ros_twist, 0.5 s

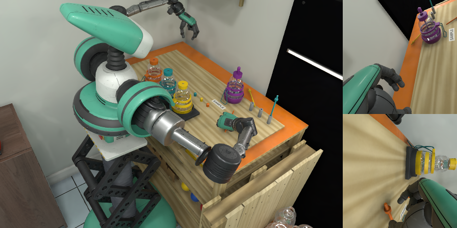R 462 -213 907, 61 38 -70, -53 85 0, 21, tips 15 21 125, 15 72 125, 6 43 74, -10 41 66, -21 39 59. L 630 327 1095, 0 0 -100, -64 77 0, 40, tips 15 -19 124, 23 -74 125, 6 -74 125, -10 -40 66, -21 -39 59. Base. Camera -330 -858 1848, 44 61 -66, 82 -57 2

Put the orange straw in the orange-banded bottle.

right_twist: {linear: {x: 0.004, y: 0.001, z: -0.035}, angular: {x: 0.00, y: 0.00, z: 0.00}}
right_gripper: {position: 0.022}
right_thumb: {thumb_x: 0.000, thumb_y: 0.000, thumb_z: 0.000}
right_index: {index_x: 0.000, index_y: 0.000, index_z: 0.000}
right_middle: {middle_x: 0.000, middle_y: 0.000, middle_z: 0.000}
right_ring: {ring_x: 0.000, ring_y: 0.000, ring_z: 0.000}
right_little: {little_x: 0.000, little_y: 0.000, little_z: 0.000}
left_twist: {linear: {x: 0.000, y: 0.000, z: 0.000}, angular: {x: 0.00, y: 0.00, z: 0.00}}
left_gripper: {position: 0.040}
left_thumb: {thumb_x: 0.000, thumb_y: 0.000, thumb_z: 0.000}
left_index: {index_x: 0.000, index_y: 0.000, index_z: 0.000}
left_middle: {middle_x: 0.000, middle_y: 0.000, middle_z: 0.000}
left_ring: {ring_x: 0.000, ring_y: 0.000, ring_z: 0.000}
left_little: {little_x: 0.000, little_y: 0.000, little_z: 0.000}
cmd_vel: {linear: {x: 0.000, y: 0.000}, angular: {z: 0.000}}
